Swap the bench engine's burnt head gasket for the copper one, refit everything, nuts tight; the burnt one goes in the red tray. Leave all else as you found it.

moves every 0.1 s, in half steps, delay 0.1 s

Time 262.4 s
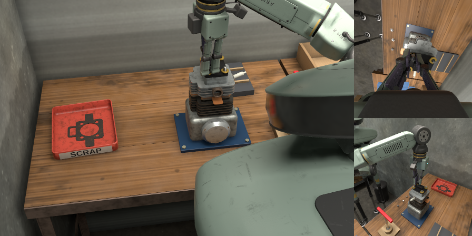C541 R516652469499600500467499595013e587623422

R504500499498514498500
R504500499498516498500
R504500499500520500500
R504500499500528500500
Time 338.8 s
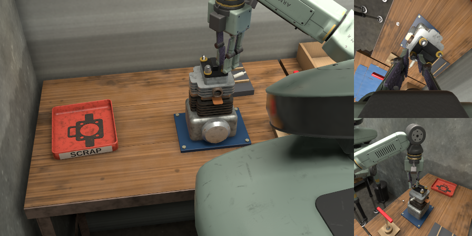C541 R527650470500600500425500566021e593627422

R500500500500386500500e498512508
R500500500500388500500e500502502
R500500500500386500500e500500500
R500502500500388500500e500500500
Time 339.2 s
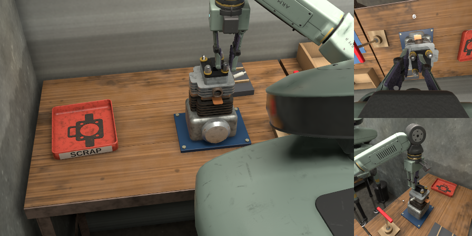C541 R527650470500600500401500488021e592631424

R500500500500388500500e500500498
R500500500502388500500e500498498
R500500500502388500500e500500500
R500500500500388500500e500500500
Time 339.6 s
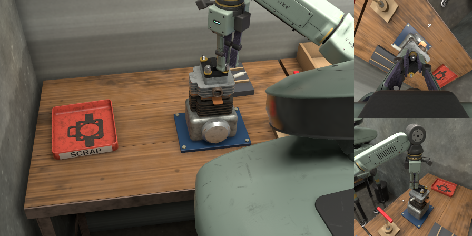C541 R527651471500600500442500419021e592631424

R500500500500388500500e500500500
R500500500500386500500e500498500
R500500500500386500500e500500500
R500500500500384500500e500500500
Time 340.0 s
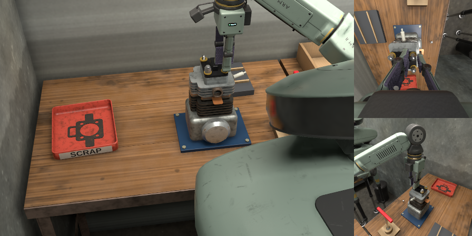C541 R527651470500600500520500402021e592631424

R500500500500384500500e500500500
R500500498500388500500e500500500
R500500498500388500500e500500500
R500500498500386500500e500500500
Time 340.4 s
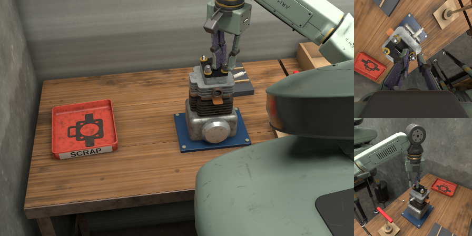C541 R527651470500600500586500450021e592631424

R500500498500386500500e500500500
R500500498500392500500e503498497
R502498500502404500488e502498498
R502498500502440500500
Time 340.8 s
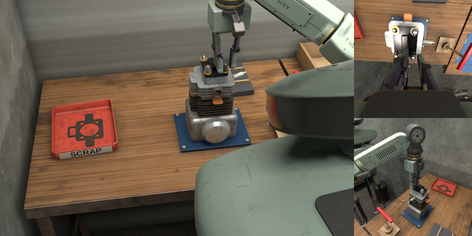C541 R527651470500600500596500527021e593631424

R500500500500478500500
R500500500500518500500
R500500500500550500500e501478486
R498500500500582500494
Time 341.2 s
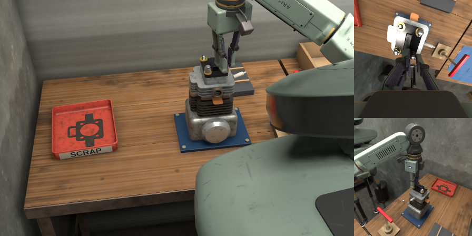C541 R527650470500600500594500534014e593631424

R498500500500602500500
R498500500500612500500
R498500502500614500500
R498500502500614500500e496480489
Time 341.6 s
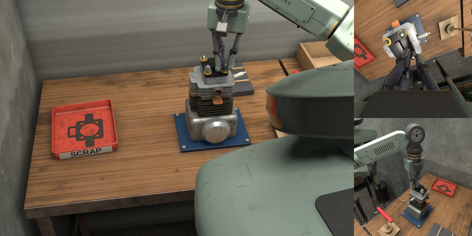C541 R526650470500600500592500461014e593624419

R500500502500612500500e499502504
R500500502500610500500e499504504
R500500502500614500500e498502502
R500500502500616500500e498502502
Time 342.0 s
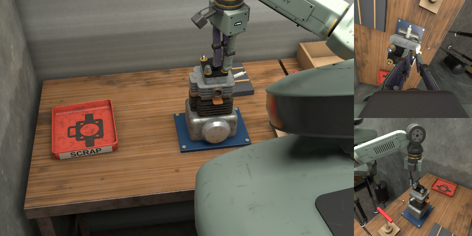C541 R526650470500600500533500406014e593622418

R500502502500612500500e500498498
R500502502500612500500e500500502
R502502502500614500500e500500500
R502502502500612500500e500502500
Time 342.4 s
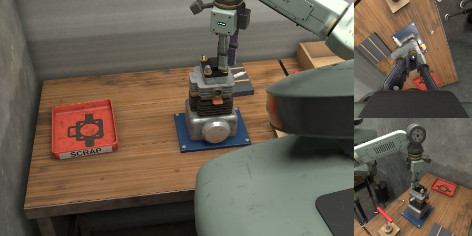C541 R526650471500600500452500412014e592622418

R502502502500612500500e502502500
R502502500500614500500e502498498
R502500500500614500500e502502500
R502500500500614500500e500500498
